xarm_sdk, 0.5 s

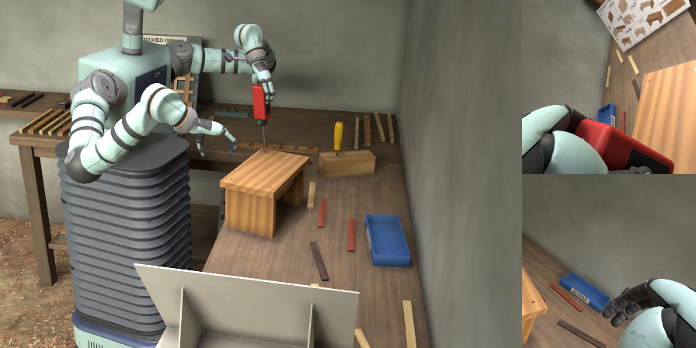R 513 -352 333, 1 37 -93, 91 39 16, 53, tips 13 7 105, 18 72 106, 4 72 105. L 458 82 340, 7 7 -100, -78 63 -1, 31, tips 30 -16 103, 14 -63 105, 3 -57 103. Base. Camera 1138 -1584 893, -35 84 -41, 92 39 2
right.set_servo_cartesian([512.9, -352.2, 333.2, 170.1, -19.3, 116.3])
right.set_gripper_position(556)
right.move_thumb(12.7, 6.8, 104.7)
right.move_index(17.8, 72.1, 105.8)
right.move_middle(3.6, 72.1, 105.2)
left.set_servo_cartesian([458.3, 81.6, 339.5, -179.5, 5.7, -129.0])
left.set_gripper_position(326)
left.move_thumb(30.0, -16.5, 103.1)
left.move_index(14.4, -62.7, 104.9)
left.move_middle(3.0, -57.2, 103.4)
base.move(0.0, 0.0, 0.0)

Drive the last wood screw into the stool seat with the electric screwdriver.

right.set_servo_cartesian([514.5, -351.8, 332.5, 170.3, -19.3, 116.3])
right.set_gripper_position(559)
right.move_thumb(12.4, 6.5, 104.5)
right.move_middle(3.9, 72.8, 105.4)
left.set_servo_cartesian([460.0, 82.5, 327.9, -180.0, 5.9, -129.8])
left.set_gripper_position(168)
left.move_thumb(18.1, -47.2, 93.6)
left.move_index(16.7, -40.8, 99.1)
left.move_middle(3.7, -51.7, 102.1)
